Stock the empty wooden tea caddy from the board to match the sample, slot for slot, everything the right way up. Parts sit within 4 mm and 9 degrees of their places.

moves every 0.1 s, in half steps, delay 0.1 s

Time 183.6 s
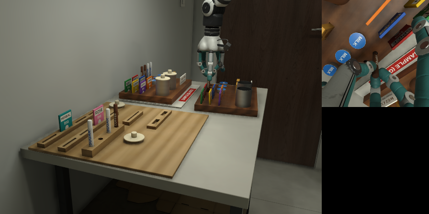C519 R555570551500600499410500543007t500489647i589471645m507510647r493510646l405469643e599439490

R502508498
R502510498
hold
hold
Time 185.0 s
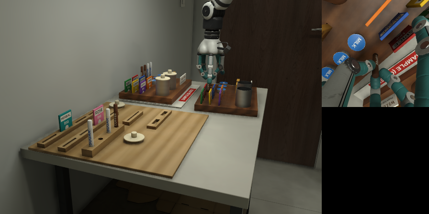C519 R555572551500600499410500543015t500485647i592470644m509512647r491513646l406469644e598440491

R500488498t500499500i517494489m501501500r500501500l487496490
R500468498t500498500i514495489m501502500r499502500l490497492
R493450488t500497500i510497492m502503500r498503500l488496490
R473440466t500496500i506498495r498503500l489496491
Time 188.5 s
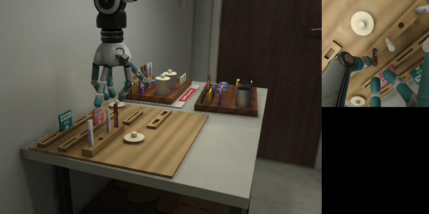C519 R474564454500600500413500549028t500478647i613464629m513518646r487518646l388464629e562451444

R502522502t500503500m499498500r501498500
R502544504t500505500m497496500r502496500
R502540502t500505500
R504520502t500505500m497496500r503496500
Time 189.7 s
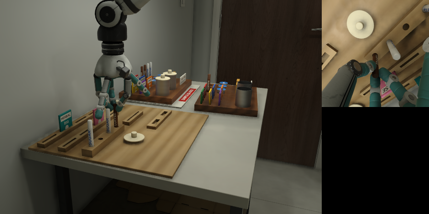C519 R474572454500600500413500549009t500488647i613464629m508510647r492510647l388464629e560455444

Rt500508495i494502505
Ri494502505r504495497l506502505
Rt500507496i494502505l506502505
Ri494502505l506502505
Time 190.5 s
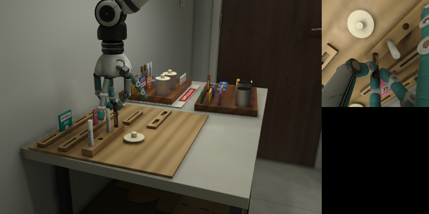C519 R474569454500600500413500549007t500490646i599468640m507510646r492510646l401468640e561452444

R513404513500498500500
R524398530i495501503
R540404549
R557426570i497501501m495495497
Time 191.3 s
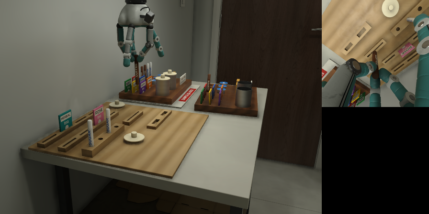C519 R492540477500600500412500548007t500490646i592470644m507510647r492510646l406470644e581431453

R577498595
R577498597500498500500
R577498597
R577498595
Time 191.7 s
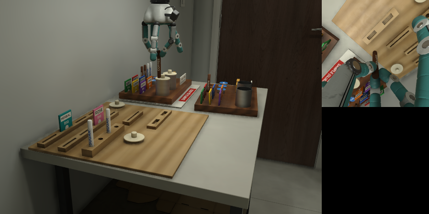C519 R509540498499600499411500547007t500490646i589471645m507510646r492510646l406470644e589426460

R577498595502498500500
R577500595
R575498595500498498500
R575498595500498498500
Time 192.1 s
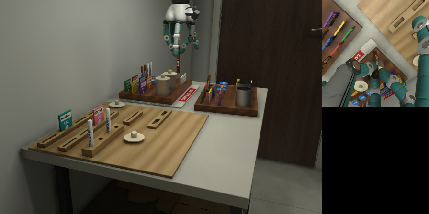C519 R525540519499600499411500546007t500490646i589471645m507510646r492510646l406470644e596425468

R577498595502498500500
R577498595502498500500
R577500595
R575506593
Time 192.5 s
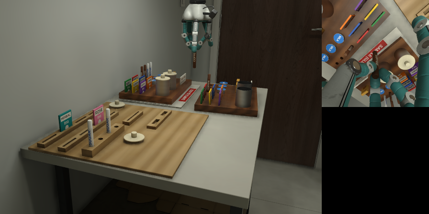C519 R542540540500600499410500544007t500490646i589471645m507510646r492510646l406470644e602426477

R571520587502498500500
R555552568
R537584545
R522592524
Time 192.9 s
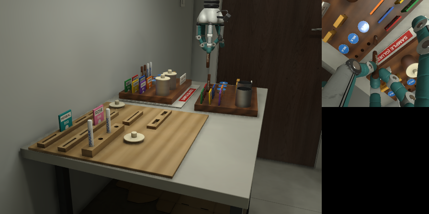C519 R555549558500600500410500543007t500490646i589471645m507510646r492510646l406470644e603433487

R511580509
R504558502
R502538498500500500500
R500518498
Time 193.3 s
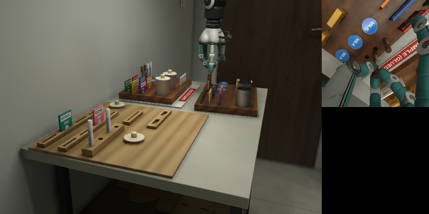C519 R557565560500600500410500543007t500490646i589471645m507510646r492510646l406470644e601440493

hold
hold
hold
hold
R502498498
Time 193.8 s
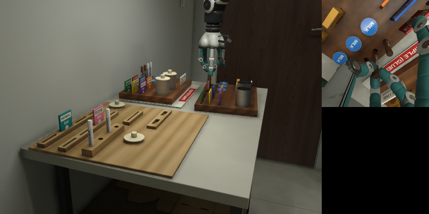C519 R557566560500600500410500543007t500490646i589471645m507510646r492510646l406470644e601440493

R502498496
hold
hold
R500498498
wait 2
R504500496502500504500
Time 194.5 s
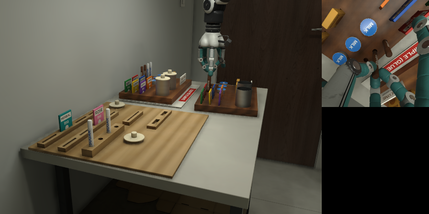C519 R557567560500600500410500543007t500490646i589471645m507510646r492510646l406470644e601440493

R506504496504500506500
R504506498
R502508498
R502510498
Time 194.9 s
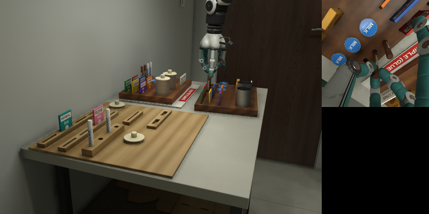C519 R558568559497600501410497543007t500490646i589471645m507510646r492510646l406470644e601440493

R502510498
R502508498
R500508500
R500510500
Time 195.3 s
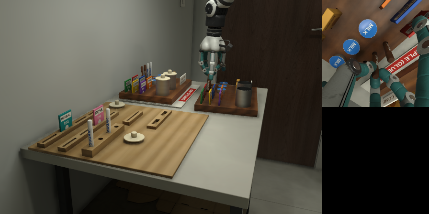C519 R558571559497600501410497543007t500490646i589471645m507510646r492510646l406470644e601441494

R502508498
hold
hold
hold
Rt500506497
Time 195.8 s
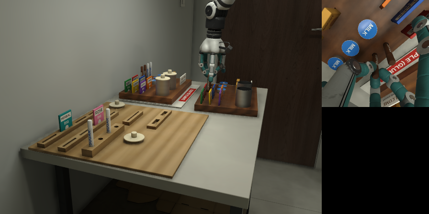C519 R558572559497600501410497543007t500490646i589471645m507510646r492510646l406470644e600442494

Rt500503498m498497498r502498498
R500500500t500500499m500501500r500501500
Rt500499500
R502498498m500501500r499501500
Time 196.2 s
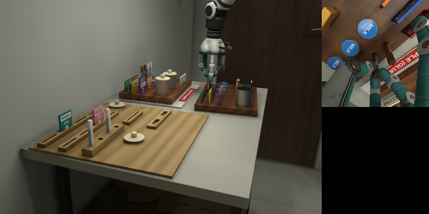C519 R557572560497600501410497543010t500488646i589471645m508511647r492511646l406470644e600442494

Rt500499500m501501500
R502496498t500498500m501501500r499501500
Rt500494500i503499499m503504500r497504500l498499499
Rt500493500i512496494m503504500r497505500l490497493
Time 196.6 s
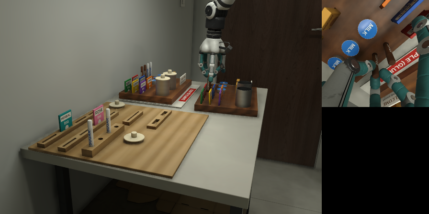C519 R558572559497600501410497543014t500486646i590471645m509512647r491512646l406469643e600442494

Ri513496492m503504500r498504500l486495490
R502492498t500499500i515495489m501501500r500501500l487496490
R502472498t500497500i512496491m502503500r498502500l490497492
R495452490i509497493l493498494
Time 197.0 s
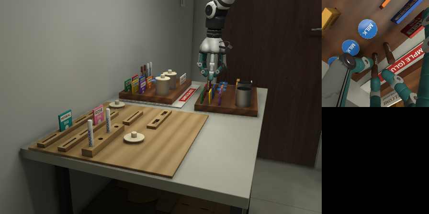C519 R558570559497600501410497543022t500481646i606466635m511516647r489516646l392465634e601440493

R477442466i505498496
R459446437500498500500i504499497
R443460414
R435476403
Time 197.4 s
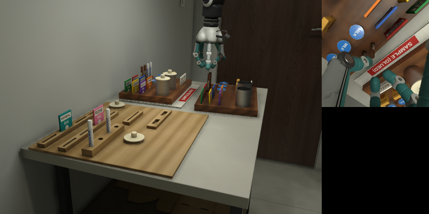C519 R549559547497600502410497542027t500478646i613464629m512518647r487517646l388464630e600432483

R432484399498498500500
R432488399l499500499
R434490401498498500500
R434492401500496498500
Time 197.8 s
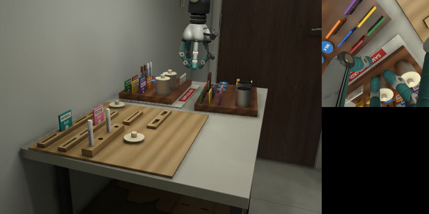C519 R534556525498600501409497541027t500478646i613464629m513518647r487517646l387464629e595429473

R432494399
R432494399498498500500
R434496401
R432498401498496500500
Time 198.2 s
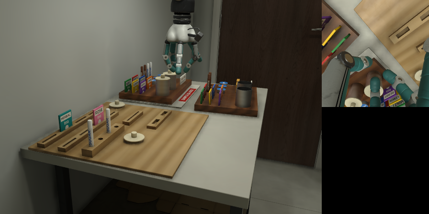C519 R519555503499600501408498540027t500478646i613464629m513518647r487517646l387464629e588428463

R432498401
R432498401498496500500
R434498401
R434498401
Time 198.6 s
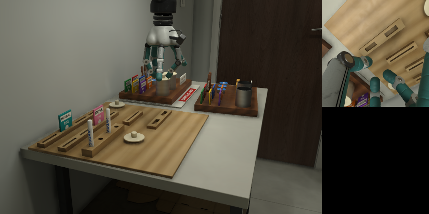C519 R503555481500600501407499537027t500478646i613464629m513518647r487517646l387464629e581431454

R434500401498498500500
R433502403498496500500
R433502403
R434502401500496502500
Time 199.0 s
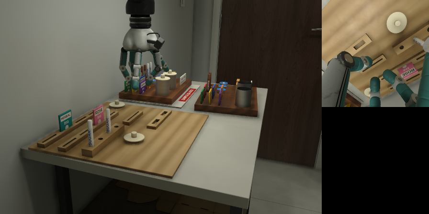C519 R488556459500600500407500536027t500478646i613464629m513518647r487517646l387464629e572437445

R434504401
R435506403498498500500
R435508405498498500500
R437512410
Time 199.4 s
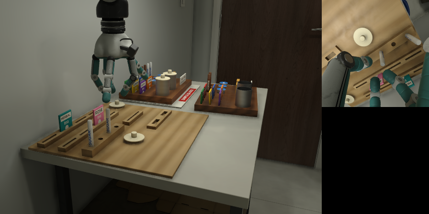C519 R473558437500600501406500534027t500478646i613464629m513518647r487517646l387464629e563448436

R448516422
R459520439
R475522462
R489520483
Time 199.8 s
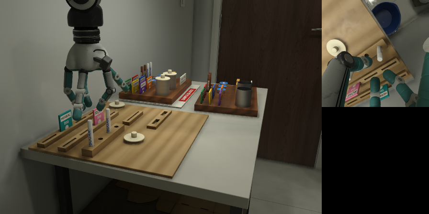C519 R463563423500600501406500534027t500478646i613464629m513518647r487517646l387464629e557460429

R498510496
hold
hold
R502496500500498500500
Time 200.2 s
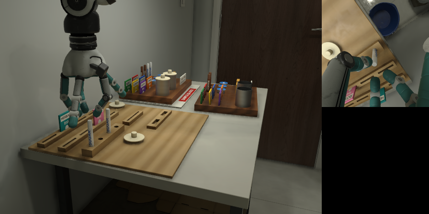C519 R462564422500600500406500534027t500478646i613464629m513518647r487517646l387464629e557461429

hold
R504506502t500502500m499498500r501499500
R504528502t500505500m497496500r503497500
R502542502
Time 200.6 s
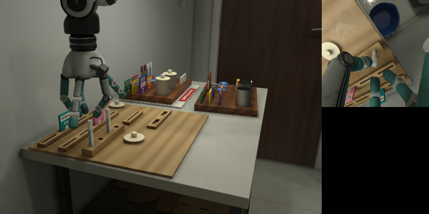C519 R462567422500600500406500533024t500480646i613464629m512517647r488517646l387464629e556463429

R502534502t500505500m497496500r503497500
R502516502t500505500m497496500r503496500
R504504500m497496500
R504500500t500505500m497495500r503496500
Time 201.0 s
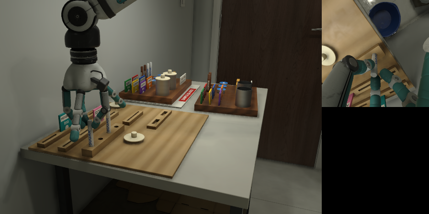C519 R462572422500600500406500533013t500486646i613464629m508512647r491513647l387464629e555466429

Rt500505500m497495500r503496500
Rt500505500m497495500r503496500
Rt500501499m499498499r501499499
Rt500504497i499500501m497496497r502496497l502500502
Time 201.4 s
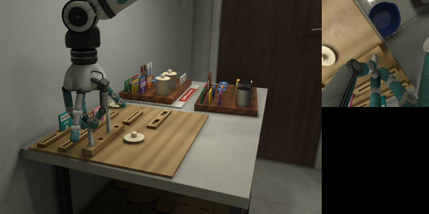C519 R462572422500600500406500533008t500488648i613464629m507509648r492511648l387464629e555466429

Rt500508494i495501504m495494494r504494495l506502505
Ri493502506m495494495
Rl506502505
Rt500508496i494502505l506502505
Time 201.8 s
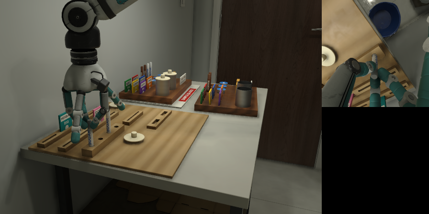C519 R462572422500600500406500533007t500489646i607465634m506508646r492510646l393465634e555466429

Ri494502505l506502505
Ri494502505l506502504
Ri494502504l506502504
Ri497501502r505495497l507502504
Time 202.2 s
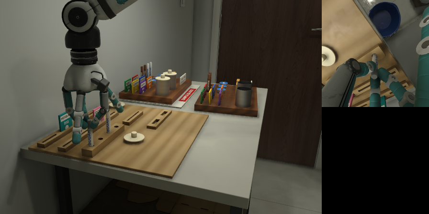C519 R462572422500600500406500533007t500489646i601467639m506509646r492510646l400468639e555466429

R504498504l507502504
Ri497501502l507502504
Rl506502503
R502496502
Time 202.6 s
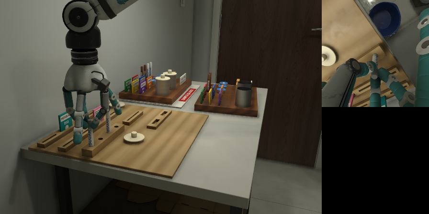C519 R463573422500600500406500533007t500489646i597468642m506509647r492511647l407470643e555466429

Rr504494496l504501502
hold
R502482502
R504458502
R506430504
